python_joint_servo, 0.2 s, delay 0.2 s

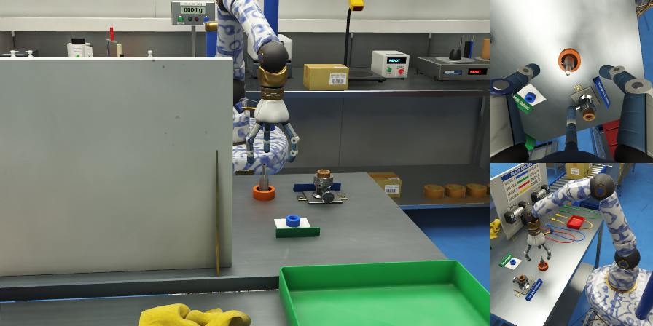R joints 7 21 20 102 -8 59 -103, 497 72 971, 0 0 -100, -50 87 0, 99, tips 0 -61 147, 48 28 147, -48 28 147. Torso joints 496. Base. Camera 1826 -144 1400, -94 11 -32, 11 99 1
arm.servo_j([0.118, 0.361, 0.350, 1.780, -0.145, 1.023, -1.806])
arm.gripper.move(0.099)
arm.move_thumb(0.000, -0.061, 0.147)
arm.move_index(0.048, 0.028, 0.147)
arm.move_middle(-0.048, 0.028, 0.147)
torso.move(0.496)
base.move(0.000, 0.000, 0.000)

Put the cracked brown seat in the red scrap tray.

arm.servo_j([-0.032, 0.439, 0.377, 1.645, -0.179, 1.092, -1.634])
arm.gripper.move(0.068)
arm.move_thumb(0.000, -0.049, 0.146)
arm.move_index(0.032, 0.018, 0.138)
arm.move_middle(-0.032, 0.018, 0.137)
